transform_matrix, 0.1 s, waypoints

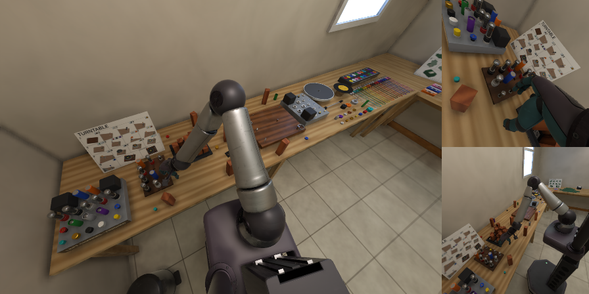R 413 331 168, 0 1 -100, 60 80 1, 67, tips 14 5 124, 24 88 125, 6 88 125, -10 40 66, -22 39 60. Base. Camera 13 139 925, 56 -13 -82, -23 -97 0
matrix: -0.800 0.600 0.004 0.413 0.600 0.800 0.006 0.331 0.000 0.007 -1.000 0.168; gripper: 0.067; thumb: 0.014 0.005 0.124; index: 0.024 0.088 0.125; middle: 0.006 0.088 0.125; ring: -0.010 0.040 0.066; little: -0.022 0.039 0.060
base: 0.000 0.000 0.000

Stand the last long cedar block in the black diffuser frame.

matrix: -0.844 0.536 0.002 0.334 0.536 0.844 0.006 0.370 0.001 0.006 -1.000 0.156; gripper: 0.068; thumb: 0.014 0.006 0.124; ring: -0.010 0.041 0.064; little: -0.021 0.039 0.060
